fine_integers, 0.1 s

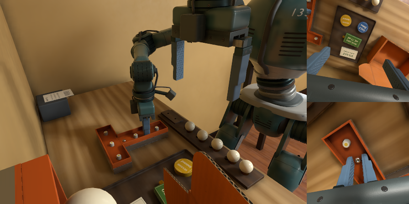R 459 -194 39, 0 0 -100, 49 87 0, 17. L 509 62 307, 0 0 -100, 0 100 0, 110. Base. Camera 784 272 452, -54 -70 -48, -78 63 -4
45876,-19433,3889,7888,30365,-9,1741,50941,6225,30728,-16,31415,-7,11000,0,0,0

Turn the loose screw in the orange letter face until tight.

45875,-19435,3890,171,31373,8,1741,50933,6221,30732,-16,31414,-7,11000,-26,-6,1
